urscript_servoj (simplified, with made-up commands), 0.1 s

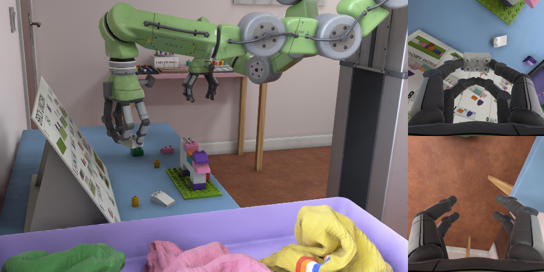R joints 62 -15 58 75 107 163 35, 262 -536 99, 0 1 -100, 98 17 0, 70, tips 18 -43 147, 18 44 147, -18 43 147, -18 -43 146. L joints -12 45 34 21 137 124 85, 667 74 150, 0 0 -100, -44 90 0, 41, tips 19 29 146, 18 -27 146, -18 -5 140, -18 5 140. Torso joints 639. Base. Camera 849 1069 460, -34 -90 -29, -94 35 3
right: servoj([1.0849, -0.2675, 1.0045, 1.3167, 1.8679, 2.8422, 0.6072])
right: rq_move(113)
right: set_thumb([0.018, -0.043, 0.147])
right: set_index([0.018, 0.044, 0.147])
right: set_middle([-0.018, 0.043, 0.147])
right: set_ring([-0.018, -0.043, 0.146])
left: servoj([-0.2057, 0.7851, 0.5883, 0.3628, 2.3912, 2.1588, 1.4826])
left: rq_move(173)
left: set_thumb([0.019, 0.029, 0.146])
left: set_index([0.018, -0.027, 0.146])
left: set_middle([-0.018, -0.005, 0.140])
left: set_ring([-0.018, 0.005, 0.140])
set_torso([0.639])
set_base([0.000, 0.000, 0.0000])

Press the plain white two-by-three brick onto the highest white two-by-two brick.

right: servoj([1.0839, -0.2688, 1.0067, 1.3163, 1.8662, 2.8431, 0.6071])
right: set_index([0.018, 0.043, 0.147])
left: servoj([-0.2784, 0.5443, 0.8581, 0.4137, 2.3185, 2.2745, 1.2903])
left: rq_move(203)
left: set_thumb([0.019, -0.004, 0.132])
left: set_index([0.018, 0.019, 0.123])
left: set_middle([-0.018, 0.017, 0.126])
left: set_ring([-0.018, -0.018, 0.126])
set_base([0.000, 0.000, -0.0003])
